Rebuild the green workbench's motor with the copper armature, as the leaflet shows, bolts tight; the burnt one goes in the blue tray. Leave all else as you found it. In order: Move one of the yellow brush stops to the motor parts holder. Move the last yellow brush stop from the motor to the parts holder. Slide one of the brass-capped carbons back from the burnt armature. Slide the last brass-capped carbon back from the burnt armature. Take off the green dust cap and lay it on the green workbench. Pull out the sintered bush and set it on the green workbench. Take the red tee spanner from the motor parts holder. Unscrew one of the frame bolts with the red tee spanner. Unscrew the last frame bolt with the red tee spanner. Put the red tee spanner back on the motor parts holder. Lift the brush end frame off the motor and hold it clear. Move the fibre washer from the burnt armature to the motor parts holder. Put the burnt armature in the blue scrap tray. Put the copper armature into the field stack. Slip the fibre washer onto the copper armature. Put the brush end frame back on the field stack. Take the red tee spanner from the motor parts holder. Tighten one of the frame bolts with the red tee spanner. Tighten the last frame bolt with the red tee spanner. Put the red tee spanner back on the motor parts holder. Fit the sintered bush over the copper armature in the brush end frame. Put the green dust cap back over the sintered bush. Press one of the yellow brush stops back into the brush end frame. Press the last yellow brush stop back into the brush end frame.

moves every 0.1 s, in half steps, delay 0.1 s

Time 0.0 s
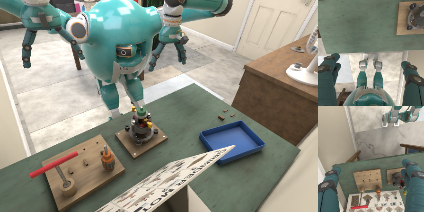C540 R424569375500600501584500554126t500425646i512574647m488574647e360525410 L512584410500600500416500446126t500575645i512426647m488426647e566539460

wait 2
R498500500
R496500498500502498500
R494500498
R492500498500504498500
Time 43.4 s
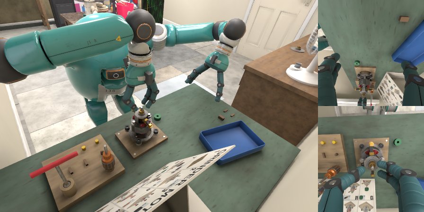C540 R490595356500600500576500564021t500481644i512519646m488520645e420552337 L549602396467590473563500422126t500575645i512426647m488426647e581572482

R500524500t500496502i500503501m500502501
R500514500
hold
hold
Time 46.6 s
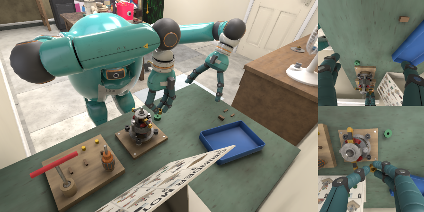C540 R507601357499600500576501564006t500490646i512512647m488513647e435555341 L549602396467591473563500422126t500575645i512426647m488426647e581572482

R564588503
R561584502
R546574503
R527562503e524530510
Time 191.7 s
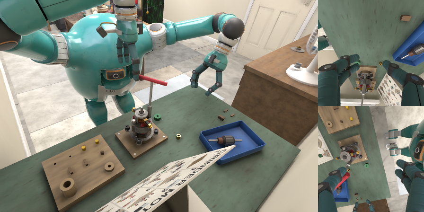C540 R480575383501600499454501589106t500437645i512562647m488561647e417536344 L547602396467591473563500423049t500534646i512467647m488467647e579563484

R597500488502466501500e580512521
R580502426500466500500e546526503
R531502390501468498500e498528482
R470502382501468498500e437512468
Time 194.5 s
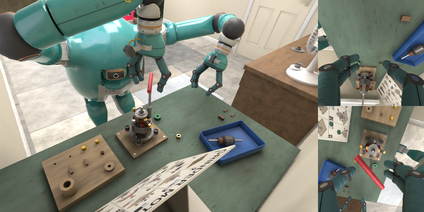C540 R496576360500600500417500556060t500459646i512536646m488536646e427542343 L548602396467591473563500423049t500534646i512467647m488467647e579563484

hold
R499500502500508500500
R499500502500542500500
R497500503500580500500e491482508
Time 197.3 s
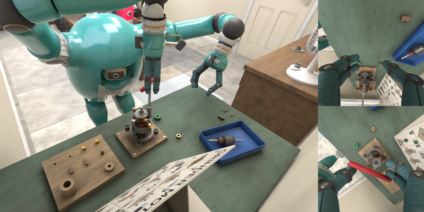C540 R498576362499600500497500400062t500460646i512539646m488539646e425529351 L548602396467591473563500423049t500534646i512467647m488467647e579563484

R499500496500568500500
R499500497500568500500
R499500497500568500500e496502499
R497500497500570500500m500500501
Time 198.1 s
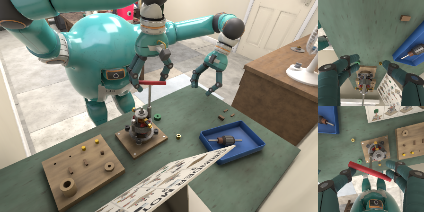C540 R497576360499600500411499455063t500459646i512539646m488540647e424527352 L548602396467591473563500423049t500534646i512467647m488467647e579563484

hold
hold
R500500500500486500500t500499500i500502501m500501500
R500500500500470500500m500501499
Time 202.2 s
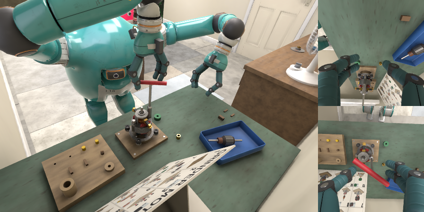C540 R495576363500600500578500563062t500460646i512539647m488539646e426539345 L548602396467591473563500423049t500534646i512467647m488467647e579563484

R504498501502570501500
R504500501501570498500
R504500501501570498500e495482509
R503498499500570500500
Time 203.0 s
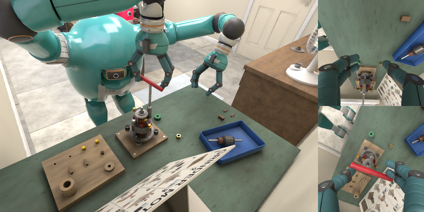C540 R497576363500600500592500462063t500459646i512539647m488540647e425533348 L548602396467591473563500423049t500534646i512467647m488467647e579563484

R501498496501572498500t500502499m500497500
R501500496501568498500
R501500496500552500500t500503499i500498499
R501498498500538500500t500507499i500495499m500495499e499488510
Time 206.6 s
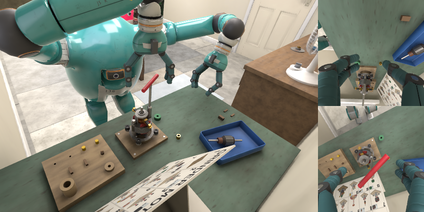C540 R496575363500600500592499540105t500438645i512561647m488561647e427541344 L548602396467591473563500423049t500534646i512467647m488467647e579563484

R512496483498408499500e509496505
R510498489500442500500e508504501
hold
hold
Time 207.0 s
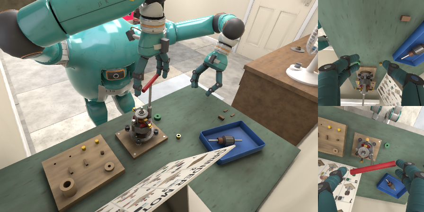C540 R497575361500600500552500586105t500438645i512561647m488561647e428541344 L548602396467591473563500423049t500534646i512467647m488467647e579563484

R500500500
hold
R504500501499498504500
R506500502498498506500e511488512
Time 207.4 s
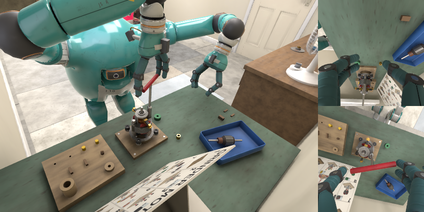C540 R498575360500600500551500586105t500438645i512561647m488561647e428541344 L548602396467591473563500423049t500534646i512467647m488467647e579563484

R506500502
hold
hold
hold
Rt500510500i500491500m500491500
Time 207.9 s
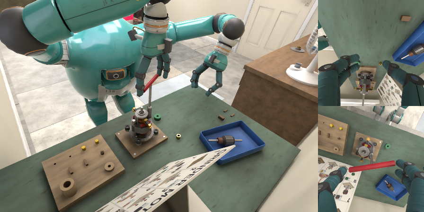C540 R498575361498600499550502586105t500438645i512561647m488561647e430539346 L548602396467591473563500423049t500534646i512467647m488467647e579563484

Rt500514500i500488500m500488500
Ri500488500m500488500
Rt500500501i500499500m500488500
Rt500504501i500491501m500495501
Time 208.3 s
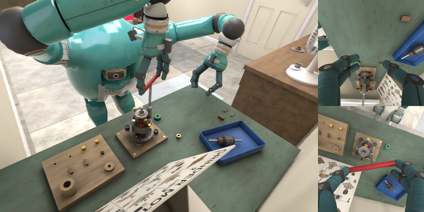C540 R498575361498600499550502586088t500447645i512555646m488549646e430540346 L548602396467591473563500423049t500534646i512467647m488467647e579563484

Rt500516501i500482501m500489501
Rt500528498i500475499m500484499
Ri500476499
Rt500531496i500468498m500484497
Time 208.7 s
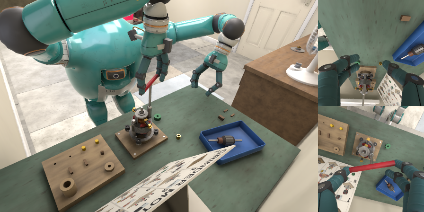C540 R498575361497600499550502586079t500449646i512555646m488536647e430539346 L548602396467591473563500423049t500534646i512467647m488467647e579563484

Rt500531496i500465497m500489498
Rt500530495i500463496m500492498
hold
Rt500528497i500466498m500499500
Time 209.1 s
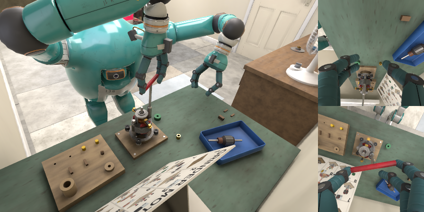C540 R498575361497600499550502586072t500451645i512557646m488523644e430539346 L548602396467591473563500423049t500534646i512467647m488467647e579563484

R500482500t500524498i500467499m500503501
R500452500t500521498i500469499m500505501
R496430499t500520499i500469499m500505501
R487424494501498498500t500519499i500470499
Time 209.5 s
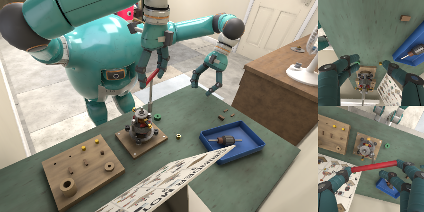C540 R498568360497600499550502586073t500452645i512558646m488525645e431538347 L548602396467591473563500423049t500534646i512467647m488467647e579563484

R475438481501492498500t500520498i500466498m500501500
R460464469501488498500t500523498i500464498m500498500e466486495
R451494464501488498500t500524497i500463497m500497499e447498482
R451520464499486497500e442512472
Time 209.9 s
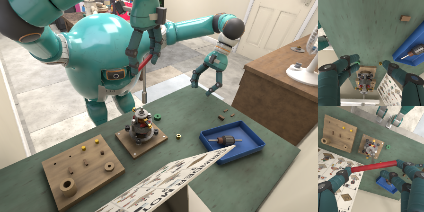C540 R492558356499600500545501589073t500451645i512558646m488526645e427533349 L548602396467591473563500423049t500534646i512467647m488467647e579563484

R463536473500490500500
R480542485500494500500t500523497i500467498m500501500
R492534493
Rt500521498i500468499
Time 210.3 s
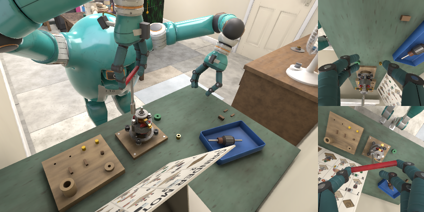C540 R485565351500600499539501592072t500452645i512558646m488525644e417537343 L548602396467591473563500423049t500534646i512467647m488467647e579563484

R500502500i500466498
Rt500521498i500464498
hold
R500502500
R500506500500498500500
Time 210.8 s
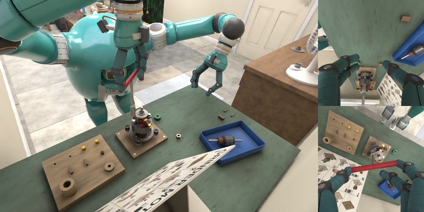C540 R485566351500600499539501592073t500452645i512558646m488525644e417538343 L548602396467591473563500423049t500534646i512467647m488467647e579563484

R500510500498498499500
R500514500
R500516500
R500516500
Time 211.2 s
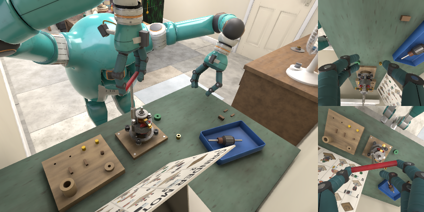C540 R485569351500600498538501593073t500452645i512558646m488525644e416539342 L548602396467591473563500423049t500534646i512467647m488467647e579563484

R500512500
R500506500
hold
hold
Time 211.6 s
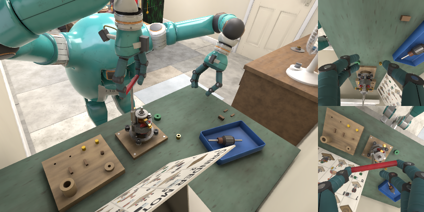C540 R485571350500600499538501593073t500452645i512558646m488525644e416541341 L548602396467591473563500423049t500534646i512467647m488467647e579563484

R500500500501500498500
R502502501
R502504501
R501506503
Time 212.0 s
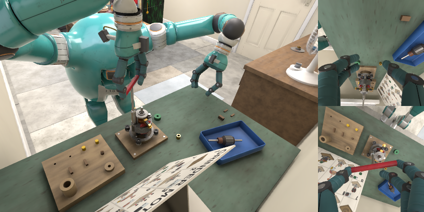C540 R485572351501600499538501593073t500452645i512558646m488525644e415541341 L548602396467591473563500423049t500534646i512467647m488467647e579563484

R500506500
R500506500500498500500
R500506500500488500500
R502504501500476500500e497498501
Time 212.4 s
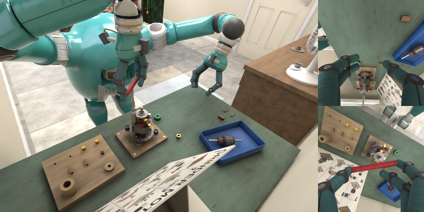C540 R485573351501600499536501593073t500452645i512558646m488525644e415541341 L548602396467591473563500423049t500534646i512467647m488467647e579563484

R502504501500472500500
R499502502500476500500e492488506
R499502502500484500500
hold
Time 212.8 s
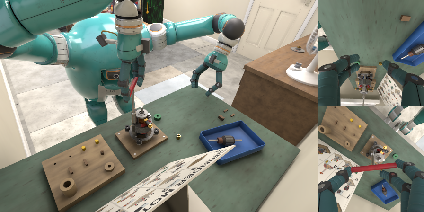C540 R485573351502600499520501598073t500452645i512558646m488525644e415540341 L548602396467591473563500423049t500534646i512467647m488467647e579563484

hold
R495502503499542497500
R490502503499588496500e479484506
R491500501501606496500e482478511
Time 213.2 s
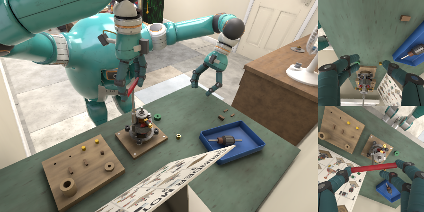C540 R485574351502600497541502591073t500452645i512558646m488525644e414539342 L548602396467591473563500423049t500534646i512467647m488467647e579563484

R496500501503608499500e492478512
R497498501502608501500
R499498502502608501500
R499500504502608501500e499478515
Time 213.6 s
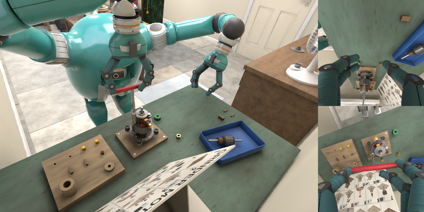C540 R484574351500600496595501532073t500452645i512558646m488525644e411535344 L548602396467591473563500423049t500534646i512467647m488467647e579563484

R499500504500600500500
R499498502500564500500
hold
hold
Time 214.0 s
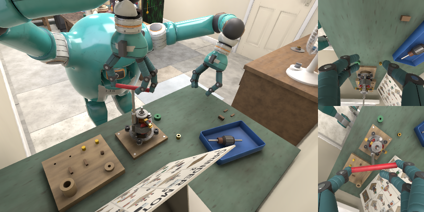C540 R484574352498600497596501473073t500452645i512558646m488525644e411531346 L548602396467591473563500423049t500534646i512467647m488467647e579563484

R500498500500500500500
hold
R500500500t500517499i500472500
Rt500506500i500491501
Rt500499500i500501500m500501500
Rt500498500i500502500m500502500
Rt500497500i500503500m500504500
Rt500496500i500503500m500505500
Rt500489500i500510500m500522502
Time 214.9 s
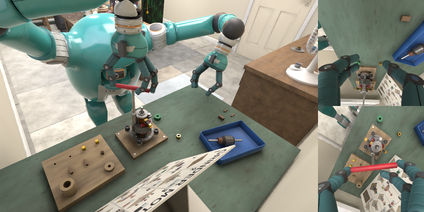C540 R484574352498600497596501473078t500449645i512561646m488527644e412531346 L548602396467591473563500423049t500534646i512467647m488467647e579563484

Rt500489500i500511500m500531502
Rt500492500i500506500
Ri500498501m500516500
Ri500494501
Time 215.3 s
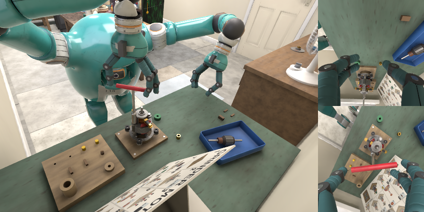C540 R484574352498600497596501473107t500438645i512572646m488554647e412531346 L548602396467591473563500423049t500534646i512467647m488467647e579563484

Ri500493501m500503500
R499500497i500493500
R499502477503500499500
R504504457506500496500i500497500
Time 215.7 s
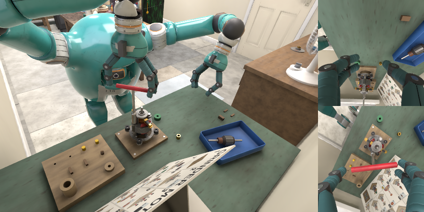C540 R483574351498600497596501473107t500438645i512564647m488560647e411531346 L548602396467591473563500423049t500534646i512467647m488467647e579563484

R515504461
R525502475503500499500
R520500490
hold
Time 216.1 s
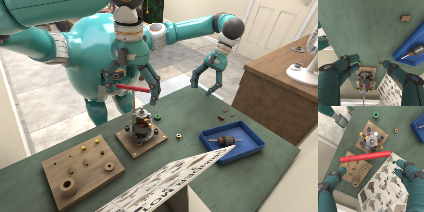C540 R486574344500600500596500473106t500437645i512561647m488561647e414534345 L548602396467591473563500423049t500534646i512467647m488467647e579563484

hold
hold
R502498532501492498500e497490508
R510496569501482498500e506484513
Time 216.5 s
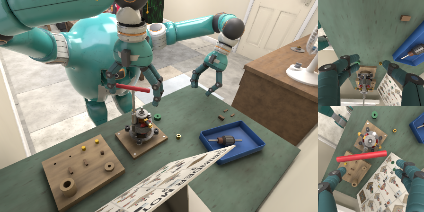C540 R487574344500600500596500473106t500437645i512561647m488561647e414534345 L547602396467591473563500423049t500534646i512467647m488467647e579563484

R538496593498474499500e540482520
R571498596500470500500e576486530
R598500552500468500500e602500535
R608500492500468500500t500501500e607518534
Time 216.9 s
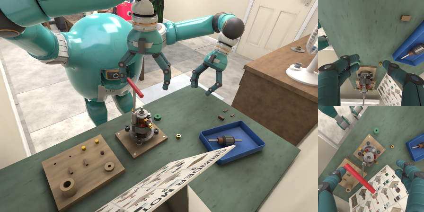C540 R496574362501600500600500491106t500437645i512561647m488561647e423531349 L547602396467591473563500423049t500534646i512467647m488467647e579563484

R576502439500468500500e576526517
R528504406500468500500e531530496
R463500409499466497500e468516470
R412502436499466497500e413506452
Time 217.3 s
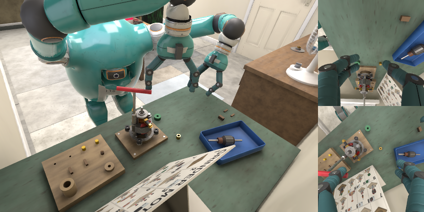C540 R512574352500600501599500516106t500438645i512561647m488561647e439535353 L548602396467591473563500423049t500534646i512467647m488467647e579563484

R388500494498468499500e386498455
R388500549498468499500e388492470
R424500599500468500500e429488491
R469498629501468503500e485484508
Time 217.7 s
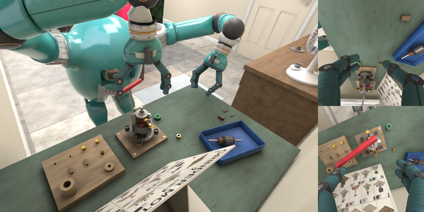C540 R490574349501600500592499540105t500439645i512561647m488561647e417536344 L547602396467591473563500423049t500534646i512467647m488467647e579563484

R529500622501468503500t500499500e545482522
R579500592501468503500e592488533
R601500532502468501500e599504531
R596500471500468500500e583518524
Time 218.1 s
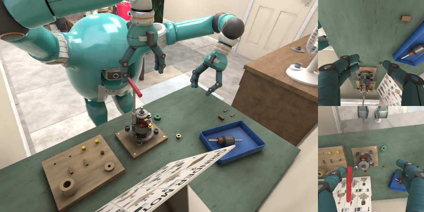C540 R494574373500600500579500561107t500437645i512561647m488561647e424532349 L547602396467591473563500423049t500534646i512467647m488467647e579563484

R552502422500466500500e540526501
R499502398501466498500e489524477
R436502409499468497500t500501500e432518458
R390502444498468499500e391512453
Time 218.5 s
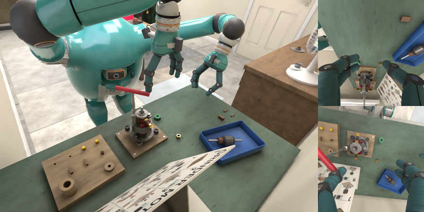C540 R506574363500600501563500577106t500437645i512561647m488561647e434537349 L548602396467591473563500423049t500534646i512467647m488467647e579563484

R374500504498466499500e383504465
R384498562500466500500e399500481
R429500605499468502500e454490499
R482500623499468502500e514480513
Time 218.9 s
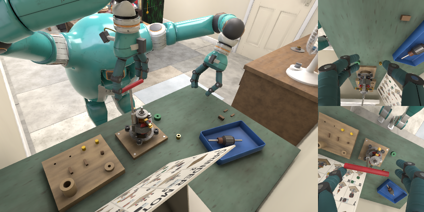C540 R481574359501600500539499592106t500438645i512561647m488561647e410538342 L547602396467591473563500423049t500534646i512467647m488467647e579563484

R544500601501468503500e569482521
R588500564502466501500e600490528
R597500501502466501500e588508519
R579500440500468500500e558524505
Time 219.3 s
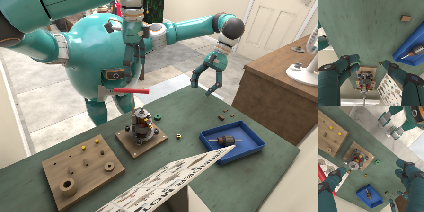C540 R484574378500600500518500598106t500438645i512561647m488561647e421535346 L547602396467591473563500423049t500534646i512467647m488467647e579563484

R528502400500468500500e505528485
R471504385498466499500e454530468
R415502408499468497500e404514465
R377500452498468499500t500499500e371502475
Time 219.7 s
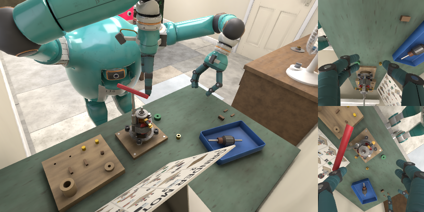C540 R493575360500600500489500599105t500439645i512561647m488561647e424540343 L548602396467591473563500423049t500534646i512467647m488467647e579563484

R372498516498466499500e379498489
R394502570500466500500e411498500
R450502599499468502500e477488507
R508500606501468503500e540478512
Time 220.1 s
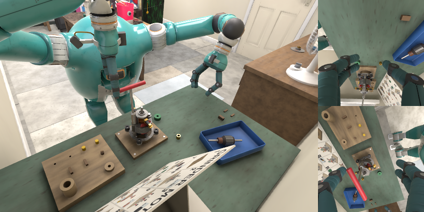C540 R468575361502600500465501594106t500437645i512561647m488561647e399541340 L547602396467591473563500423049t500534646i512467647m488467647e579563484

R563498576501466503500
R597500526502468501500
R593500462502468501500
R567502409500466500500e537520496
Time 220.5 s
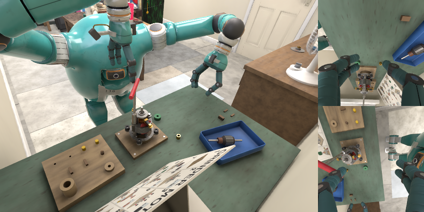C540 R478575376500600500443500582106t500438645i512561647m488561647e414538342 L548602396467591473563500423049t500534646i512467647m488467647e579563484

R507502384499466497500e472510488
R448502385499468497500e426512481
R421500421498474499500e415516482
R430500464498480499500e432514490
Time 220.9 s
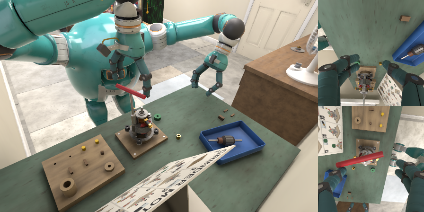C540 R481575354500600501424500565106t500438645i512561647m488561647e411542340 L548602396467591473563500423049t500534646i512467647m488467647e579563484

R484502490498488499500e484504497
R539504498e537498502
R544502502
R518502502
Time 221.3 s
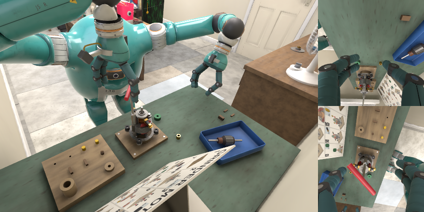C540 R477575350501600500418500557106t500438645i512561647m488561647e407543339 L547602396467591473563500423049t500534646i512467647m488467647e579563484

hold
hold
hold
hold
